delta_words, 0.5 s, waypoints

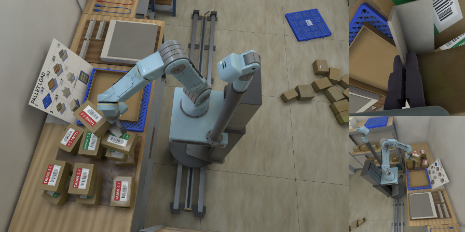R -275 1095 428, -7 100 -7, -65 -10 -75, 2. Base. Camera 1391, 0 92 39, 100 0 0

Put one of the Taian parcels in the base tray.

R left 41 up 1 away 142 tipaway 1 ccw 21 close 2 B500500500
